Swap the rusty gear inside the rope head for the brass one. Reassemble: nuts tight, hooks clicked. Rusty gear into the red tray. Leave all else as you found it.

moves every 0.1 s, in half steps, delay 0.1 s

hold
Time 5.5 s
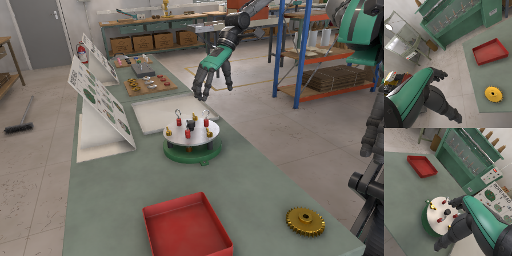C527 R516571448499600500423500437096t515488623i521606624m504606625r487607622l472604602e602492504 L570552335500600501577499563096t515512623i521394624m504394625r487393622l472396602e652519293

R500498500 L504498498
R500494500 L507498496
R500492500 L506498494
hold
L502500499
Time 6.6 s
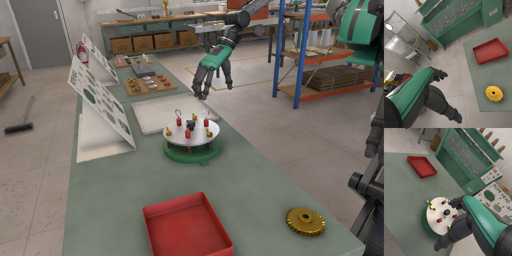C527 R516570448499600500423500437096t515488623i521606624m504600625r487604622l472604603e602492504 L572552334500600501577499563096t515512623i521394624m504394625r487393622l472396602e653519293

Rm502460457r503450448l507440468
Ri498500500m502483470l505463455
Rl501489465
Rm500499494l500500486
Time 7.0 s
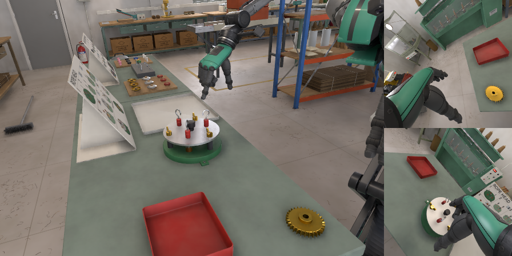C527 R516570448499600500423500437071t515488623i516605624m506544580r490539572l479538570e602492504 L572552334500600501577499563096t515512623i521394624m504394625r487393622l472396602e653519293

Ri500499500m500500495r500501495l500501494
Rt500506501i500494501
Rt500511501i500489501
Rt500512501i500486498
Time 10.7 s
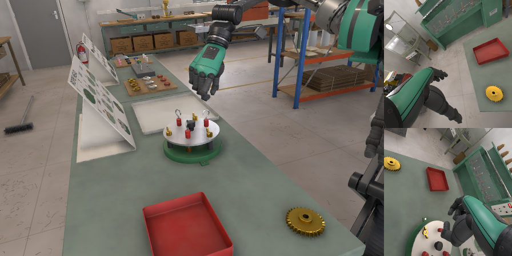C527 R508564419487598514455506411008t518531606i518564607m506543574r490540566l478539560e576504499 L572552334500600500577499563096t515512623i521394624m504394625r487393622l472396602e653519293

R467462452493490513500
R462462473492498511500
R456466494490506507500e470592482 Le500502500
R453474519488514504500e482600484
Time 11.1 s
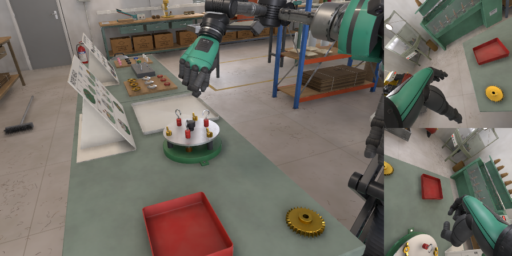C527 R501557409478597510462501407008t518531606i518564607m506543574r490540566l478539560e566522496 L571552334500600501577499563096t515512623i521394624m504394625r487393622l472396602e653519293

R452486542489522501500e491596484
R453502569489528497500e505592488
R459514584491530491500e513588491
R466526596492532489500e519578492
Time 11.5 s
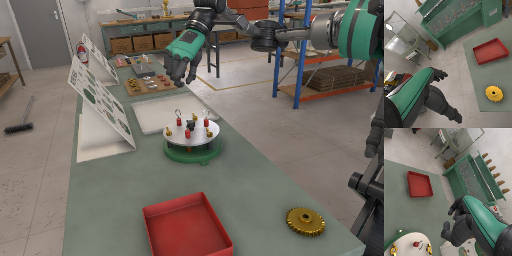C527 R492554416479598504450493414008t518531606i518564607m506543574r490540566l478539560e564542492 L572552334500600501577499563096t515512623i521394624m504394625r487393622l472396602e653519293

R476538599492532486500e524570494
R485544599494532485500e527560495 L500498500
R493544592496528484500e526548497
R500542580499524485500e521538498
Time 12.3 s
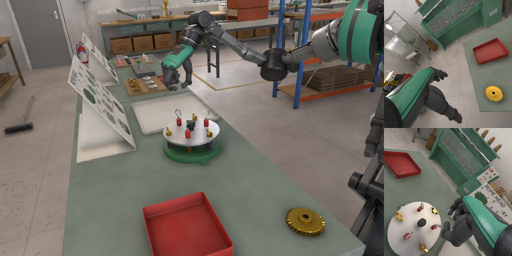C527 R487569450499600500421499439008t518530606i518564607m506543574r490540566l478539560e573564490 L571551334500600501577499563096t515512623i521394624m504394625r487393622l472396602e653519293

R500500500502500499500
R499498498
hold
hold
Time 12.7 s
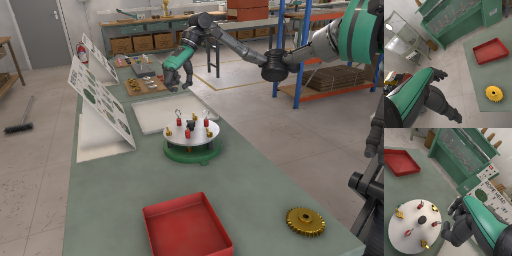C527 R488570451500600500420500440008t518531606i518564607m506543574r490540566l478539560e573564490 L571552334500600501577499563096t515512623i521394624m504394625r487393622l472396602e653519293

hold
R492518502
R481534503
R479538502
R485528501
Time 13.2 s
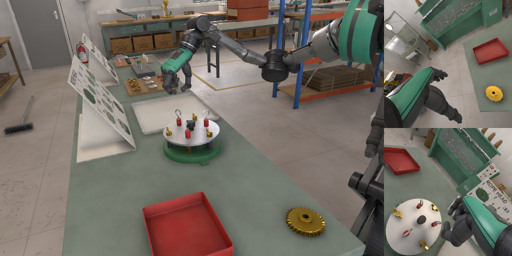C527 R486574452500600500420500439008t518531606i518564607m506543574r490540566l478539560e573565490 L572552334500600501577499563096t515512623i521394624m504394625r487393622l472396602e653519293

R492520502
R494512501
hold
hold
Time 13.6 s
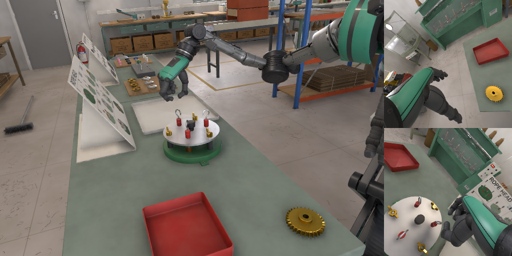C527 R483578452500600500420500440008t518531606i518564607m506543574r490540566l478539560e573566489 L571552334500600501577499563096t515512623i521394624m504394625r487393622l472396602e653519293

R500500500
hold
R503504501
R505518502
R509534500
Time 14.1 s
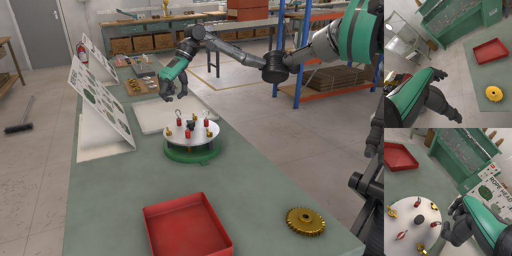C527 R483579452500600500420500440008t518531606i518564607m506543574r490540566l478539560e573566489 L571552334500600501577499563096t515512623i521394624m504394625r487393622l472396602e653519293

R506544499
R502544499
R500538500
R500526500
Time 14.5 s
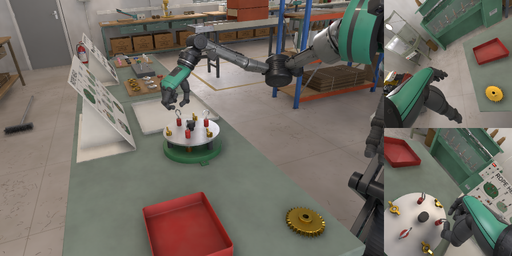C527 R484587452500600500420500440008t518531606i518564607m506543574r490540566l478539560e577570489 L571552334500600501577499563096t515512623i521394624m504394625r487393622l472396602e653519293

R502516499
R502510499
R500504500
hold
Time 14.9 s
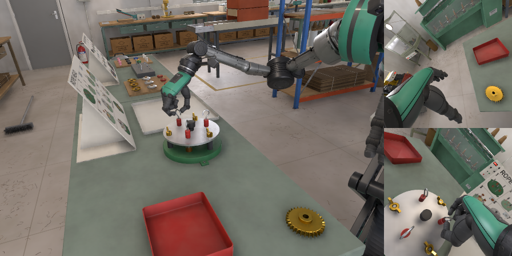C527 R485591452500600500420500440008t518531606i518564607m506543574r490540566l478539560e578571488 L571552334500600501577499563096t515512623i521394624m504394625r487393622l472396602e653519293

hold
Rt500503500i500498501
Rt500505500i501496501
Ri501495500
Ri501494500
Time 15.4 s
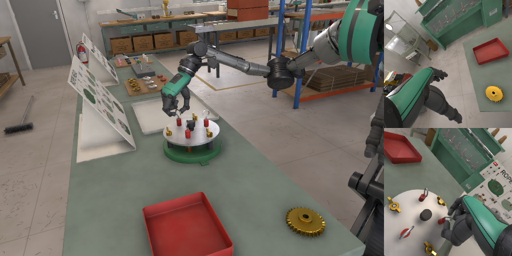C527 R484591452500600500420500440003t518534606i518561608m506543574r490540566l478539560e578571488 L571552334500600501577499563096t515512623i521394624m504394625r487393622l472396602e653519293

Ri500495500
Rt500501500i500495500
Rt500502500i501494500
Rt500503500i501495499
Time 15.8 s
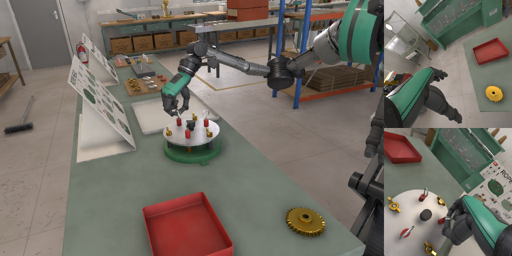C527 R484591452500600500420500440000t518536607i519556608m506543574r490540566l478539560e578571488 L571552334500600501577499563096t515512623i521394624m504394625r487393622l472396602e653519293

Rt500503500
Rt500504500
Rt500504500
R500494500t500500499
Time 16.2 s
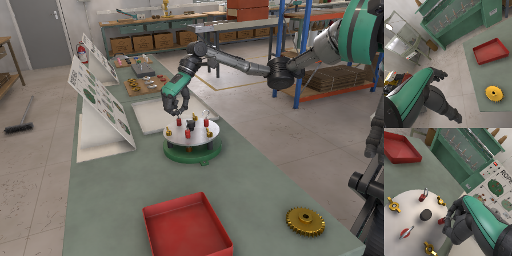C527 R484591452500600500420500440000t518539607i520551608m506543574r490540566l478539560e578571488 L571552334500600501577499563096t515512623i521394624m504394625r487393622l472396602e653519293

R500490500t500502498i500497498m500500499r500500499l501500499
R500490500m500500497r500500497l501500497
Rt501505497i501495497
Rt502511493i502489493m500500497r500500497l500500497
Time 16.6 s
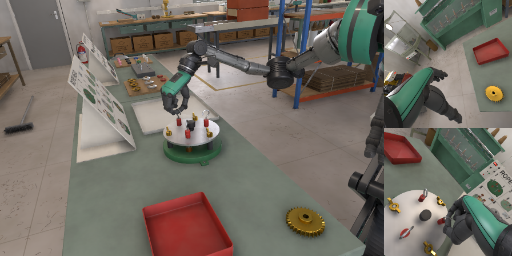C527 R484590452500600500420500440000t517540606i519551607m506543573r490540565l479539559e577571488 L571552334500600501577499563096t515512623i521394624m504394625r487393622l472396602e653519293

Rt503517489i504485489m500500497r500500497l500500498
Rt503518488i504484488m500500497r500500497l501501498
Rt503519487i504483487m500500497r500500497l501501498
R502494499t503520486i504483486m500500497r500500497l500501498
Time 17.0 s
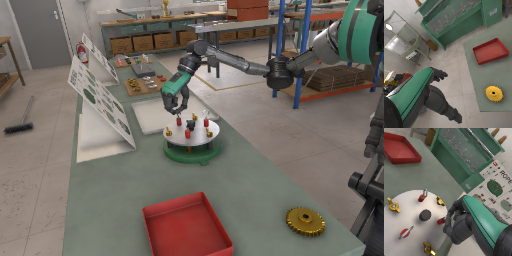C527 R484590452500600500420500440000t517540606i519549608m506544568r490540561l479540555e577571488 L571552334500600501577499563096t515512623i521394624m504394625r487393622l472396602e653519293

R502492499i504482485m500500497l500500498
Rt504521485i505482484m500500497r500501498l500500498
Rl500501498
Rm500501498
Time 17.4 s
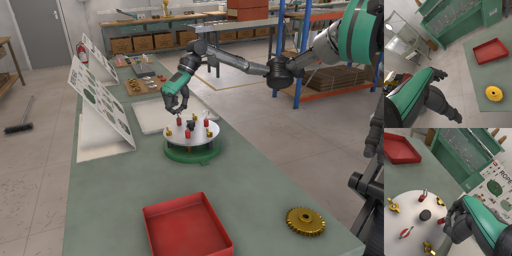C527 R484590452500600500420500440000t517541607i519549608m506544565r491540558l479540552e577571488 L571552334501600501577499563096t515512623i521394624m504394625r487393622l472396602e653519293

Ri505481484r499501499
R502490499l500501499
R502486499t504521484r499501499
R502482499t504522484i505481483r500502499
R503486501t500501499i500502499m500500502r500501502l501499502
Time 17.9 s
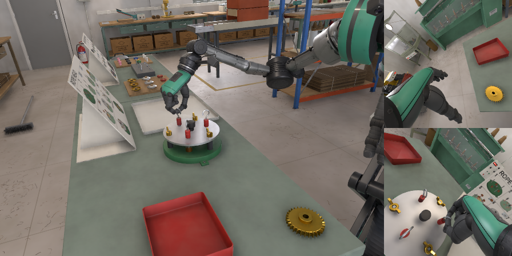C527 R484589452500600500420500440000t517541607i519549608m506545563r490542556l478542551e577571489 L571552334501600501577499563096t515512623i521394624m504394625r487393622l472396602e653519293

R503488501m500499506r500499505l501498505
R500488500t501505497i501498497m500499507r500498506l501498506
R498488508500506500500t503517489i503485489m500500502r500499502l500500502
R495488523500516500500t504519487i504483487m500500497r500501498l500501498
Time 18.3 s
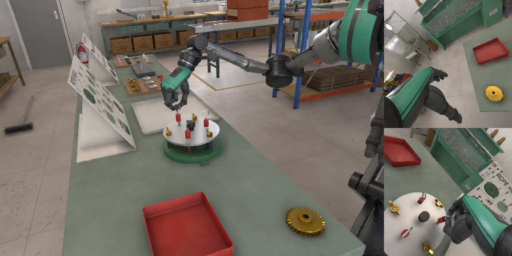C527 R484586452500600500420500440000t517541607i520552608m506544569r490541562l479540556e576570489 L571552334500600501577499563096t515512623i521394624m504394625r487393622l472396602e653519293

R490494544500524500500t504520486i504482487m500500497r500500497
R481508570500528500500t504520485i504482486m500500497r500501497l500501498
R476524590500528500500t504519486i504483487m500500497r500501497l500501498
R473536601500528500500t503514491i503487491
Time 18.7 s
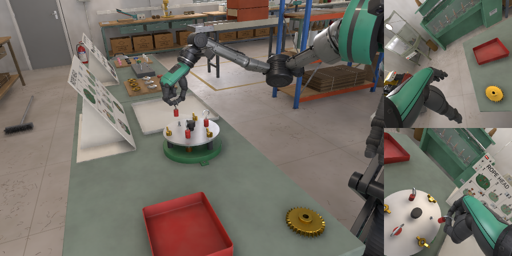C527 R482585460500600500412500452000t517542606i519551608m507544566r490541559l478541553e577570490 L572552334500600501577499563096t515512623i521394624m504394625r487393622l472396602e653519293

R473544601500526500500t503516490i503486490m500501498
R473552597501528502500t504518488i504484488
R478558585503528501500t504519487m500501500
R484560563503528501500t504518488
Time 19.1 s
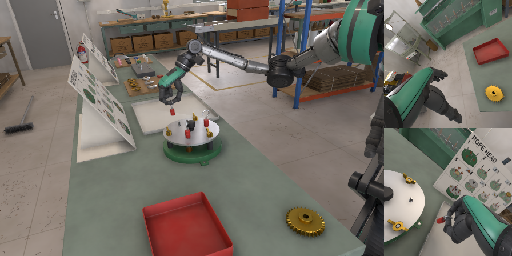C527 R476596483500600499404500472000t517542607i519551608m507545563r490542557l478542552e579571490 L571552334500600501577499563096t515512623i521394624m504394625r487393622l472396602e653519293

R490554540501524502500
R495542516t504517488m500500501
R497526504t503516489i503485489
R499514498t503513492i503488492
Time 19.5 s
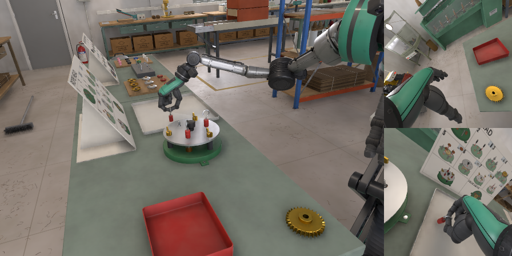C527 R474606490500600499401500485000t517542607i519551608m507545564r490542557l478542552e580573489 L571552334500600501577499563096t515512623i521394624m504394625r487393622l472396602e653519293

R500508500t502511493i502490493
Rt502504496i501497496m500500502r500499502l501498502
Rt501495499i499506499m500499507r500498507l501497504
Rt501490501i499510500m500498508r500499505l500499504
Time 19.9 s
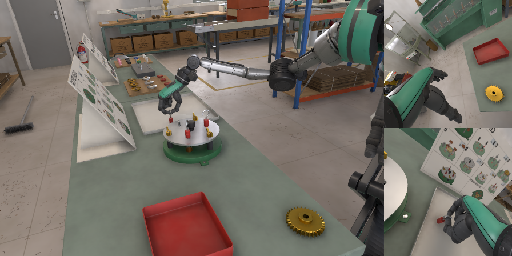C527 R474607490500600500401500485000t517542606i520552607m507545565r490542558l479541553e580573489 L571552334500600501577499563096t515512623i521394624m504394625r487393622l472396602e653519293

Rt500491501i498509501l500499503
Ri499505501m500499503r500500502
Rm500500502l500500502
Rr500500502
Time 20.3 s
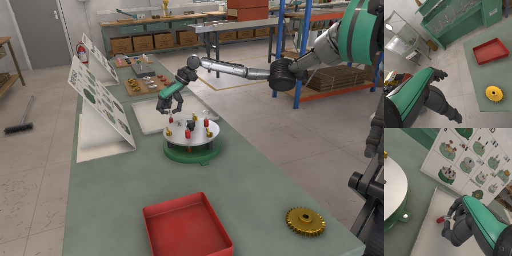C527 R474607490500600500401500485004t517533606i518561608m507543572r490541563l478539557e580573489 L571552334500600501577499563096t515512623i521394624m504394625r487393622l472396602e653519293

Rr500500502l501500502
Rr500500502
hold
Rl500500501
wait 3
R500502500
hold
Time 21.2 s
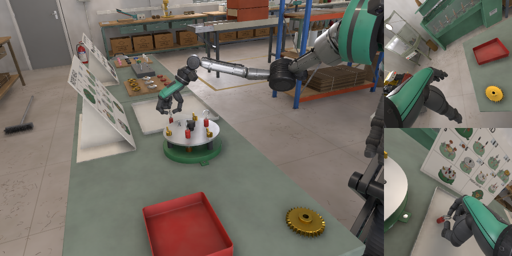C527 R474607490500600500401500485005t517532606i518561608m507543574r490541566l479539560e580573489 L571552334500600501577499563096t515512623i521394624m504394625r487393622l472396602e653519293

R500502500
hold
hold
R500488500t501498500i500502500
R500474500
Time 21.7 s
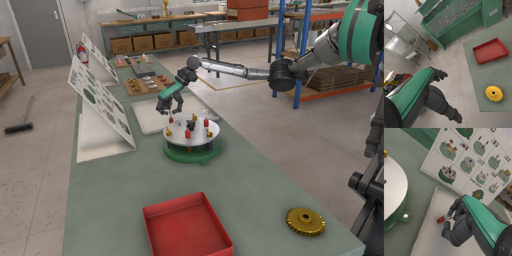C527 R474608490500600500401500485005t517532606i518561608m507543574r490541566l479539560e580573488 L571552334500600501577499563096t515512623i521394624m504394625r487393622l472396602e653519293

R500460500t500499500
R502458499500498500500
R506462494500484500500
R511470487500470500500
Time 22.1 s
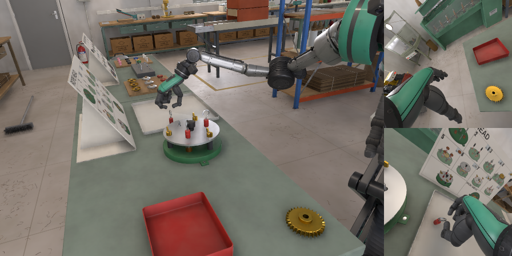C527 R474600490499600500401500483007t518531606i518563608m507543574r490541566l479539560e579572489 L571552334500600501577499563096t515512623i521394624m504394625r487393622l472396602e653519293

R516474480500466500500
R522474474500468500500
R528474467499470498500
R532476462499470498500
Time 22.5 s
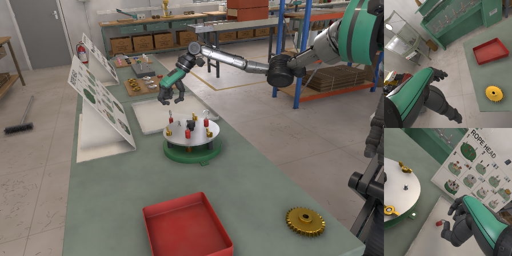C527 R478595485499600500408499461007t517531606i518563608m507543574r490541566l479539560e579570491 L571552334500600501577499563096t515512623i521394624m504394625r487393622l472396602e653519293

R535476456499468498500
R539476454500468500500
R541478450500470500500
R545480448499470498500
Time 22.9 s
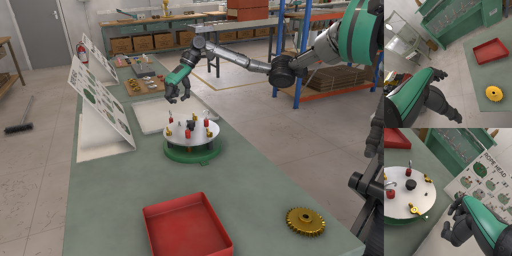C527 R485590476499600500419499442007t517531606i518563608m507543574r490541566l479539560e581571491 L571552334501600501577499563096t515512623i521394624m504394625r487393622l472396602e653519293

R544480447499470498500
R544480447499470498500
R544482447499470498500
R545482448499470498500e506500506
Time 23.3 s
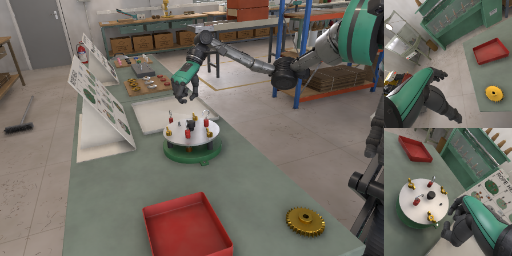C527 R494586465499600500433500426007t517531606i518563608m507543574r490541566l479539560e583573491 L571552334500600501577499563096t515512623i521394624m504394625r487393622l472396602e653519293

R541482450499470498500
R538484452499470498500
R533484457500470500500
R532486462500468500500
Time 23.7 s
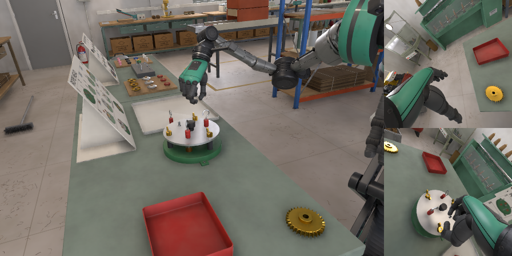C527 R502583455500600500450500414007t517531606i518563608m507543574r490541566l479539560e584573492 L571552334500600501577499563096t515512623i521394624m504394625r487393622l472396602e653519293

R529486469499468498500
R522488474499470498500
R515488481499470498500
R509492486500472500500
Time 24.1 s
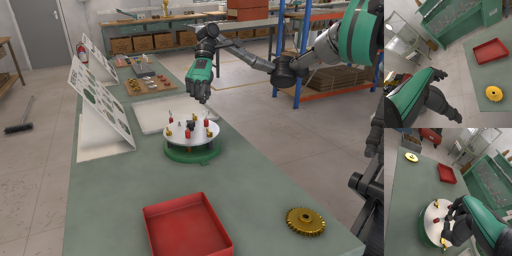C527 R508580449500600500473500404007t517531606i518563608m507543574r490541566l479539560e581571492 L571552334500600501577499563096t515512623i521394624m504394625r487393622l472396602e653519293

R500504491500482500500
R494516494
R493518495
R494514497
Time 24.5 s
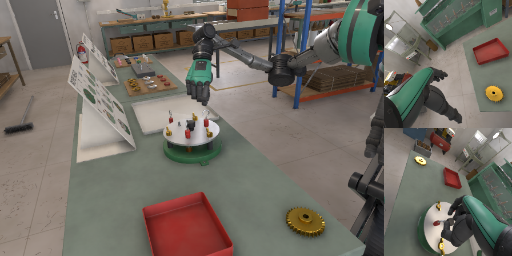C527 R507582447500600500481500402007t517531606i518563608m507543574r490541566l479539560e580570492 L571552334500600501577499563096t515512623i521394624m504394625r487393622l472396602e653519293

hold
hold
hold
R500518500
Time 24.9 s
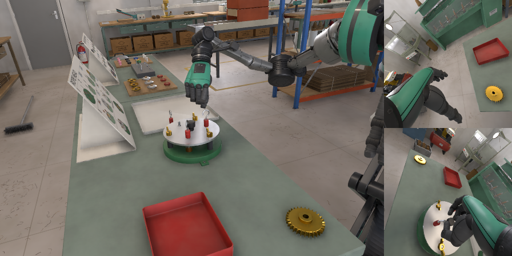C527 R507583447500600500480500402007t517531606i518563608m507543574r490541566l479539560e580570491 L571552334500600501577499563096t515512623i521394624m504394625r487393622l472396602e653519293

R501536502
R503540501
R502528499
R500518500
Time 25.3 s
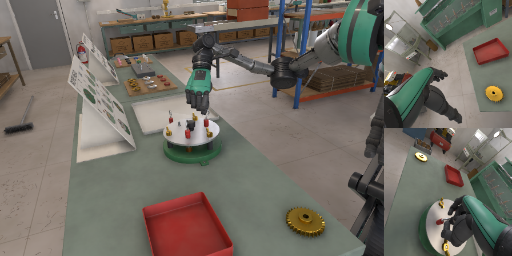C527 R507589447500600500480500402007t517531606i518563608m507543574r490541566l479539560e582573491 L571552334500600501577499563096t515512623i521394624m504394625r487393622l472396602e653519293

R500512500
hold
hold
hold
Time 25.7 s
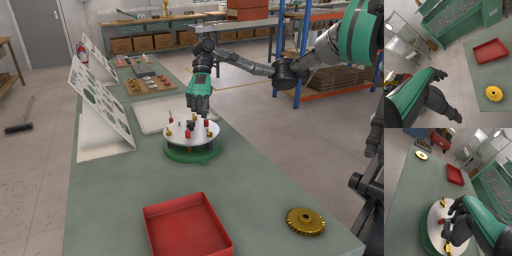C527 R507591447500600500480500402007t517531606i518563608m507543574r490541566l479539560e583573491 L571552334500600501577499563096t515512623i521394624m504394625r487393622l472396602e653519293

Rt500505500i500495500
hold
Ri500495500
Ri501495500
Rt500501500i501495500
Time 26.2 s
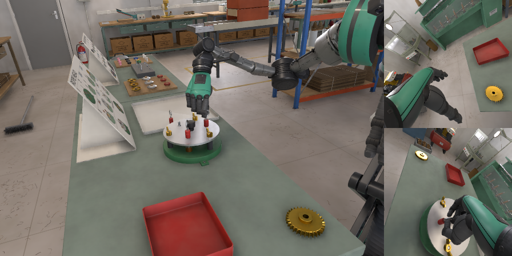C527 R507591447500600500480500402000t517536606i518558608m507543574r490541566l479539560e583573491 L571552334500600501577499563096t515512623i521394624m504394625r487393622l472396602e653519293

Rt500501500i501495500
Rt500502500i500495500
Rt500503500
R500496500t500504500
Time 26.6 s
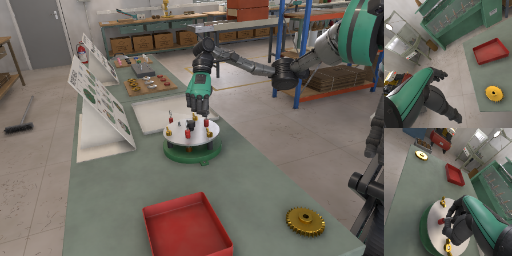C527 R507591447500600500480500402000t517537607i519552608m507543574r490541566l479539560e583573491 L571552334500600501577499563096t515512623i521394624m504394625r487393622l472396602e653519293

R500492500t500504500
R500490500t500505499
Rt501504497i501495497l500500499
Rt502511492i503488491m500500498r500500497l500500498
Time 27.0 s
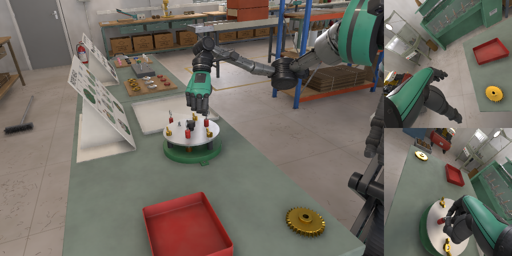C527 R507590447500600500480500402000t517541607i519552609m507543574r490541566l479539560e582573491 L571552334500600501577499563096t515512623i521394624m504394625r487393622l472396602e653519293

Rt503517487i504482485m500500497l501500497
Rt504519486i505481484m500500497r500500497
R500494500t504520486m500500497r500500497l501501497
R501490502m500500497r500500497
